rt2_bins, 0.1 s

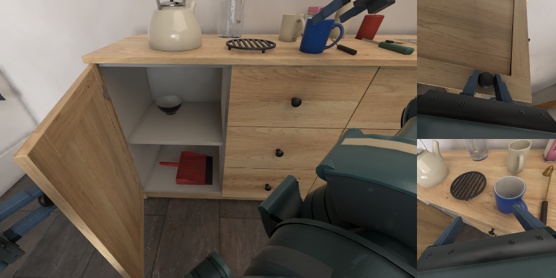R 287 -691 924, 77 -19 -61, -24 -97 0, 110. L 436 22 678, 29 -96 0, 0 0 100, 34. Camera 93 -59 963, 58 -54 -62, -68 -73 0

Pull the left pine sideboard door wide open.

0 125 116 131 127 127 131 0 139 143 128 128 128 128 255
